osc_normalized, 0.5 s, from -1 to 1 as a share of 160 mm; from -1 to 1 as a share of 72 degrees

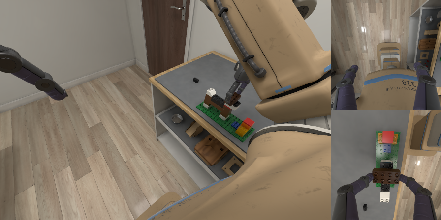R 237 -512 145, 0 -1 -100, -2 100 -1, 56, tips 0 -36 145, 0 37 146. L 278 51 399, 0 0 -100, 0 -100 0, 126, tips 0 75 146, 0 -74 147. Base. Head -38 48. Camera 87 -51 511, 53 -41 -74, -62 -79 0

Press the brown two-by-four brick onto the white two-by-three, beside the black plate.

[0.001, -0.001, -0.042, 0.000, 0.000, 0.000, 0.34, 0.000, 0.000, 0.000, 0.000, 0.000, 0.000, 0.000, 0.000, 0.000, 0.000, 0.000, 0.000, -1.00, 0.000, 0.000, 0.000, 0.000, 0.000, 0.000, 0.000, 0.000, 0.000, 0.000, 0.000]
